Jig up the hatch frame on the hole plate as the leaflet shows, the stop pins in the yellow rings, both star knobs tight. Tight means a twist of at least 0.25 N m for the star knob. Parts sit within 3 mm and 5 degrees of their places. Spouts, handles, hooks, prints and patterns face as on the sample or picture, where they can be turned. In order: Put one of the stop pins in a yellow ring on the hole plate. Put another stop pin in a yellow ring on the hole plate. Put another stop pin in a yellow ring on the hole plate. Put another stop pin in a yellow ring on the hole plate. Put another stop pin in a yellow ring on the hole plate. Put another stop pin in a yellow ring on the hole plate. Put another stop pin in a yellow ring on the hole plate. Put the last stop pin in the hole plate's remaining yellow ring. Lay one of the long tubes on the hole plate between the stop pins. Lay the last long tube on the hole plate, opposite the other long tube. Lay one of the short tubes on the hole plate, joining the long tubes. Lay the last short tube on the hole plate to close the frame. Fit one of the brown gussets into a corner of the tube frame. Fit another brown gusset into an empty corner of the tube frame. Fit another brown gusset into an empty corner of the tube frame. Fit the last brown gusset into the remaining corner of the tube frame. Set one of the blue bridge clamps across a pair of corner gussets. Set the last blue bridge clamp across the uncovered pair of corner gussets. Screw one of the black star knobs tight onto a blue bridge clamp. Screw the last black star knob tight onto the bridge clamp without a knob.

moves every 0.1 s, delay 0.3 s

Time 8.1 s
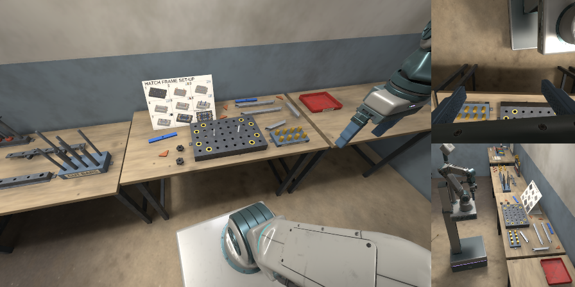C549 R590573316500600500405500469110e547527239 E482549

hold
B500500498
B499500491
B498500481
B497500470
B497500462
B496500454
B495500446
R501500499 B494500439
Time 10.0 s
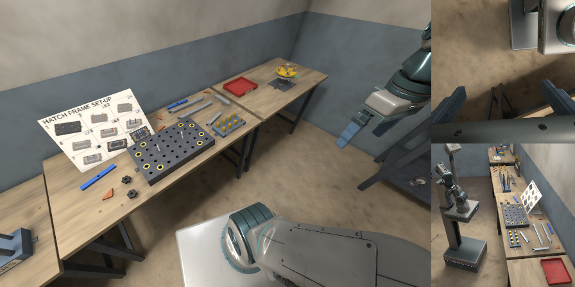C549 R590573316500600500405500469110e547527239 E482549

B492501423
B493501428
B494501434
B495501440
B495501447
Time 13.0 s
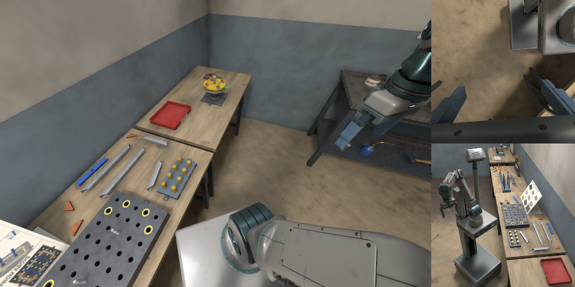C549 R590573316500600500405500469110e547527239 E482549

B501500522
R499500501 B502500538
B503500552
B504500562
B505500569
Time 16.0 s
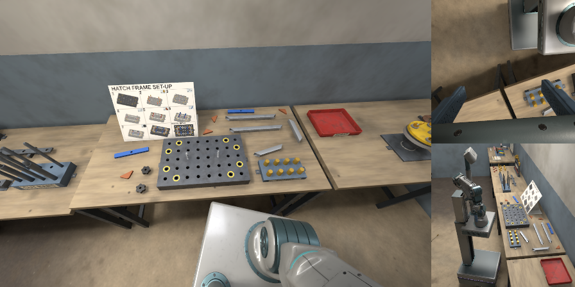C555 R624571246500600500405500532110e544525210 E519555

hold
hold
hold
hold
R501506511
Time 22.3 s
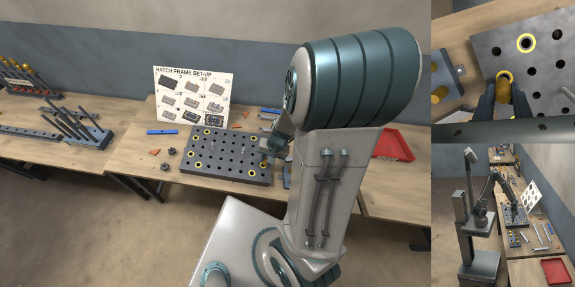C556 R557658332500600500406500534023e534527287 E526556

R499505501
R499508501501500500500
R500510500
R500513499
R501515500
R501510500
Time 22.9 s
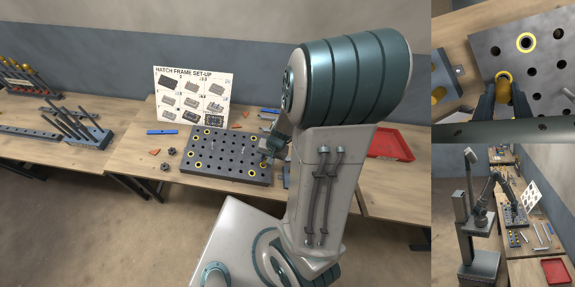C556 R556661333500600501406500534023e534529290 E526556

hold
hold
R501501500500500500511
hold
hold
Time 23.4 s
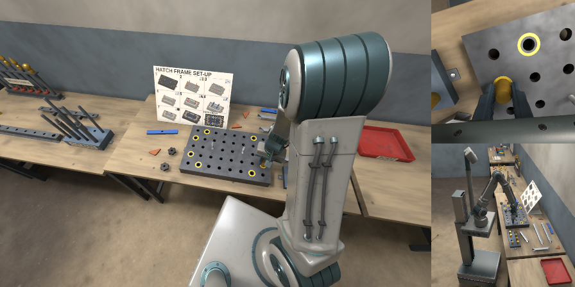C556 R556666333500600501406499534023e535530293 E526556

hold
R500491500
R500477500
R509468494
R525468483e510483468
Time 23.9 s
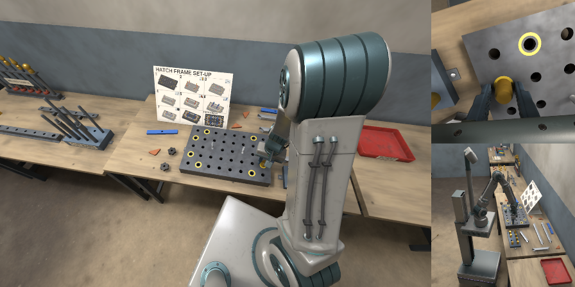C556 R556666333500600501406500535034e535530292 E526556

R542481474499500500500
R552500468
R555518467499500500503
R551530469
R537535477
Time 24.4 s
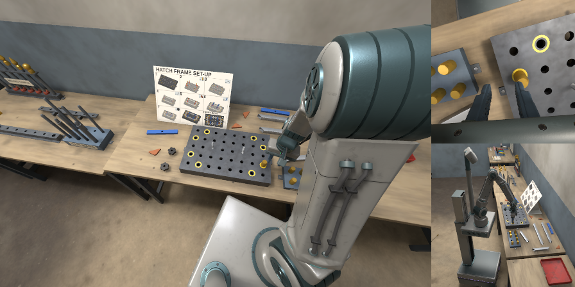C556 R569653326500600501406500534034e542523281 E526556

R519534488
R505527496
R500517500
R499509500500500499463
hold
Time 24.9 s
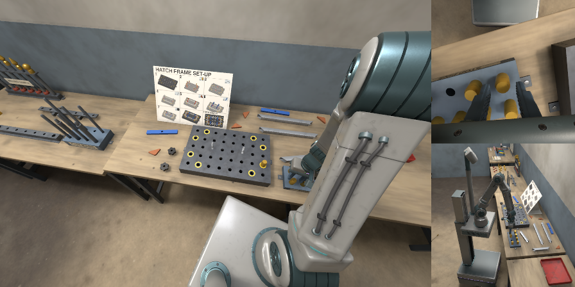C556 R587669314499600500406499534037e558530294 E526556

R500501500
hold
hold
hold
R501488500
R497475501
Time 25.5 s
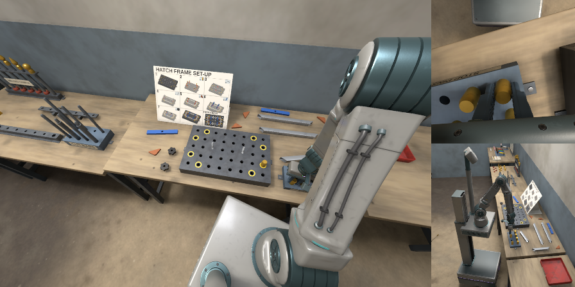C556 R587672314500600500406501534023e559532296 E526556

R479468504
R458470508
R445476511
R440483511
R439489511e470495480
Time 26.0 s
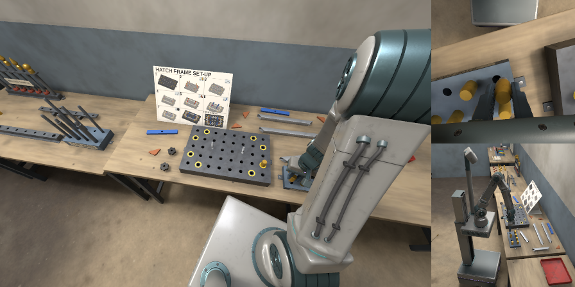C556 R579661316501600500406500534023e548525285 E526556

R439493512e472499486
R448499510e477502494
R461504507e482504500
R477506505e488504505
R489507503
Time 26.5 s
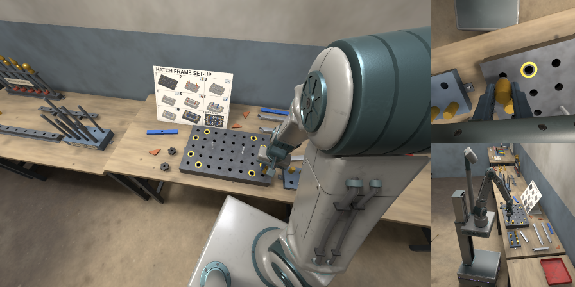C556 R547656322501600500406501534023e532523276 E526556

R496505500
hold
R500499500
hold
hold
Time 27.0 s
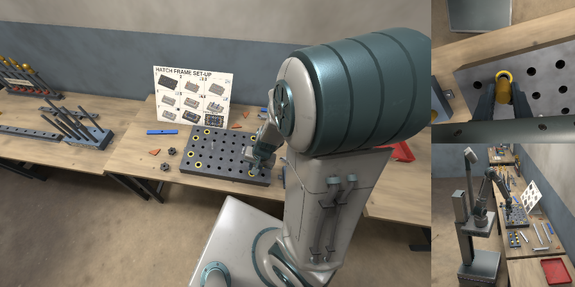C556 R542658322500600500406500534023e529524278 E526556

hold
R500502500
R499505501
R500508501
R500510500
R500513499
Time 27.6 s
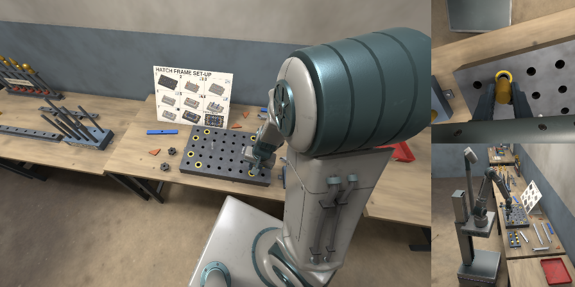C556 R542659323500600500406500534023e528525279 E526556

R500515501
R500510501
hold
hold
R501501501500500499511
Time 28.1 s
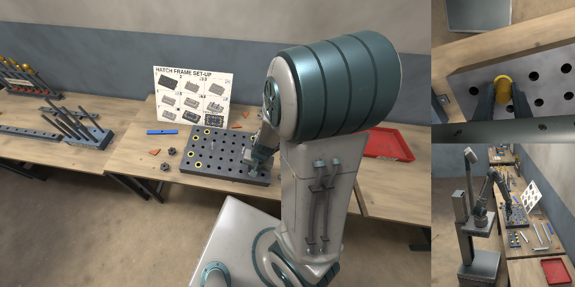C556 R541666323500600499406501534023e528528286 E526556

hold
R500500500
hold
R500497499
R500487500
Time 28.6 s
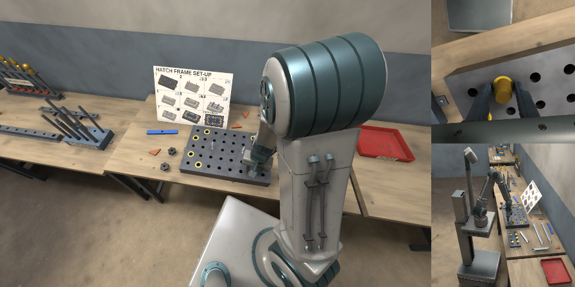C556 R541666323501600499406501534034e527528286 E526556

R503475500
R519467500
R538467501500500501500
R554479503500500501500
R562493503
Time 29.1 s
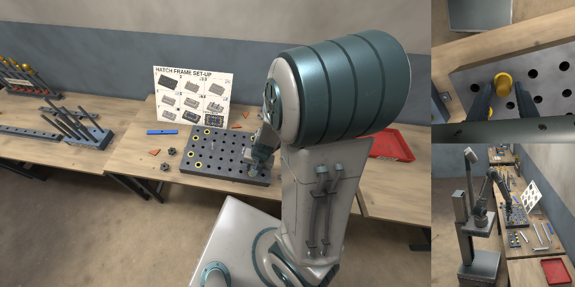C556 R543659323501600500406501534034e530524277 E526556

R564505503
R565511503500500500503e519511531
R565515503
R562518502
R556524502
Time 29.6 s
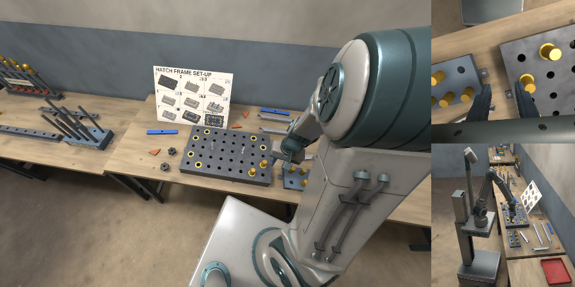C556 R576653324500600500406500534037e543524283 E526556

R548529502
R529530501
R510527500
R500519500
R499511500501500499463
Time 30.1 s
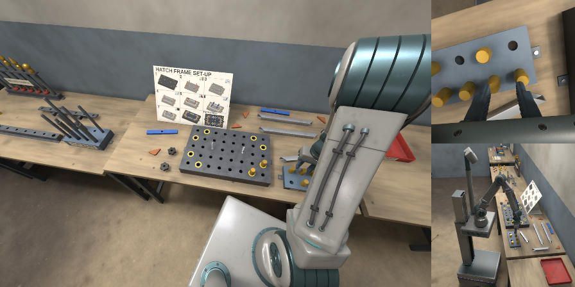C556 R601665325500600500406500534037e559534300 E526556

R500505500
R500501500500500500500
R500501500
hold
hold
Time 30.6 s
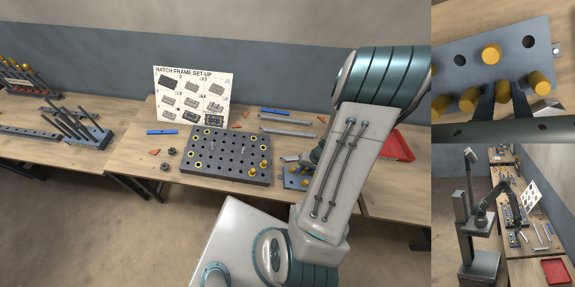C556 R602672325500600500406500534023e563537303 E526556

R500488500
R498475503
R489466515
R478465530
R467472541e464496497
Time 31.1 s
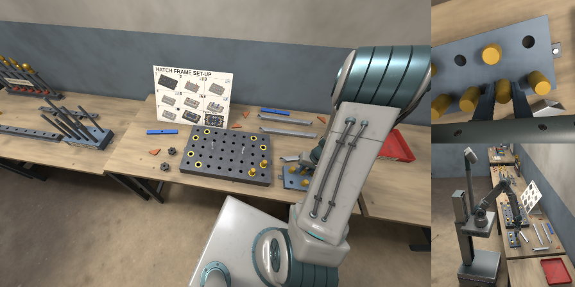C556 R602667325500600500406500534023e560535300 E526556

R460481544
R453489542
R450494538
R447499532
R448504527e471508506
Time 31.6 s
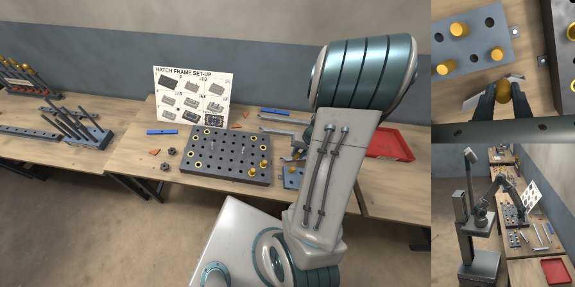C556 R584655345500600500406500534023e543533298 E526556

R460509518
R474512510
R488508504
hold
hold
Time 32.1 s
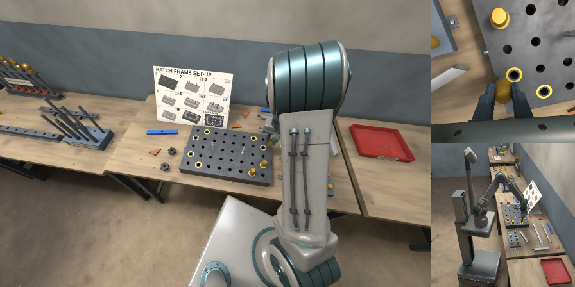C556 R563657357500600500406500534023e531537302 E526556

hold
R501502500
R500505499501500499500
R500508499
R499510499
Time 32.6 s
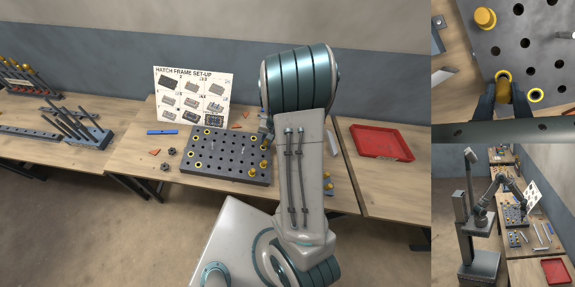C556 R560658357500600500406500534023e530538302 E526556

R500513501
R501515500
R500510500
hold
hold
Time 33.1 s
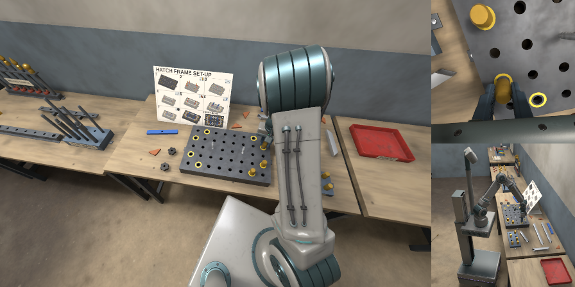C556 R560664357501600501406500534023e531540305 E526556

R500501500500500500511
hold
hold
hold
R501497500
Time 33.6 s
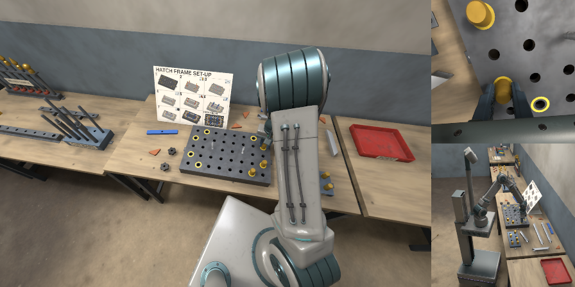C556 R560666357501600501406500534034e531541306 E526556

R501485500
R503473498
R518470488
R535474477
R550485469e524486485
